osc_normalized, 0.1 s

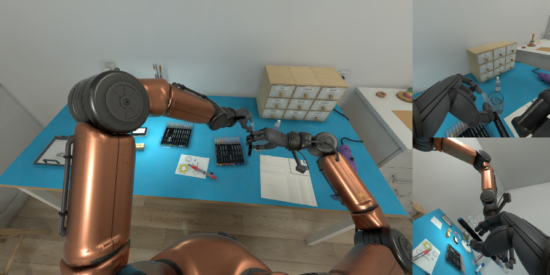R 454 -123 971, 12 75 -65, 9 65 76, 17, tips 13 26 103, 20 55 105, 5 56 105, -8 34 54. L 548 -131 971, -5 -66 -75, -99 13 -5, 13, tips 14 -21 90, 14 -57 91, 5 -37 57, -9 -35 51. Camera 58 6 1458, 65 5 -76, 8 -100 0

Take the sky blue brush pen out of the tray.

[0.000, 0.000, 0.000, 0.000, 0.000, 0.000, 0.44, 0.001, 0.017, 0.002, -0.001, -0.017, -0.001, 0.000, -0.020, -0.002, 0.000, 0.000, 0.000, 0.000, 0.000, 0.000, 0.000, 0.000, 0.000, 0.75, 0.000, 0.000, 0.000, 0.000, 0.000, 0.000, 0.000, 0.000, 0.000, 0.000, 0.000, 0.000]
